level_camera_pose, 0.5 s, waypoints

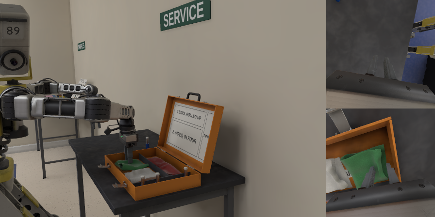R -163 423 1277, 1 100 0, -39 0 92, 32. L -374 343 1614, 17 93 -33, -91 2 -41, 19. Base. Camera 450, 0 16 99, 100 3 0
R459606569501600500461500592032 L407586654517593467409502459019 B500500500

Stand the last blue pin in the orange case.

R459594570503600501459500591032
